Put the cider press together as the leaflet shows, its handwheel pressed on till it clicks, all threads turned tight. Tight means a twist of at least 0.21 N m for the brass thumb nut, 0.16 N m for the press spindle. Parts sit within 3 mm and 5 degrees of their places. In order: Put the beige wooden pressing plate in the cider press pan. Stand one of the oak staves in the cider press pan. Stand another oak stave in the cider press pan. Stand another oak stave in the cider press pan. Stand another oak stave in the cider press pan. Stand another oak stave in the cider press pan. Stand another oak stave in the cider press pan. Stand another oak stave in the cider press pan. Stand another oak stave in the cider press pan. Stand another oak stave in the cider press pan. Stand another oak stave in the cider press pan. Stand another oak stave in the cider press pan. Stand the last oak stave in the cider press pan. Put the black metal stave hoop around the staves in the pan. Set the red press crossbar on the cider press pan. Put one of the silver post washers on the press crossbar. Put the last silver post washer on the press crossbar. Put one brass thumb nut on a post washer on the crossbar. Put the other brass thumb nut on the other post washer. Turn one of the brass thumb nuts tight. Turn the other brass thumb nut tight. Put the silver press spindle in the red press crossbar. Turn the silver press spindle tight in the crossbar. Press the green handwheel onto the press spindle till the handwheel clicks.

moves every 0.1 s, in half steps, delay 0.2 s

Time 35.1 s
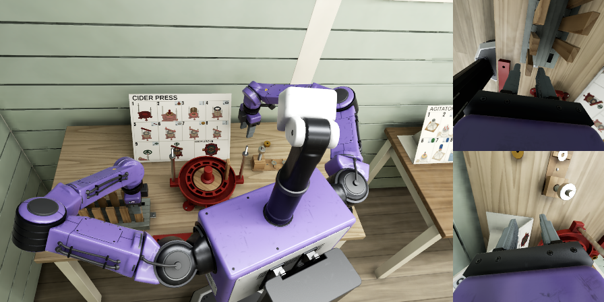C551 R541760486500600500544500410046e604671441 L442766391501600500487500599034e415666325

hold
hold
hold
hold
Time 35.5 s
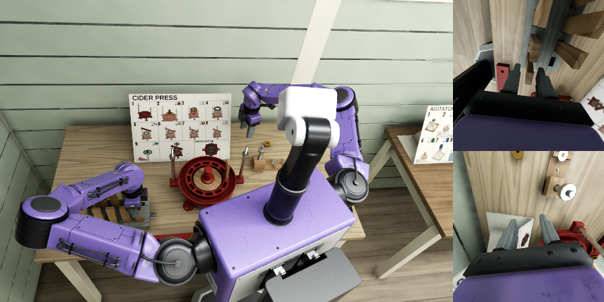C551 R541761486500600500544500410046e604671441 L442771391501600500488500599034e415668327

L500500503500500503500
hold
hold
L499500501
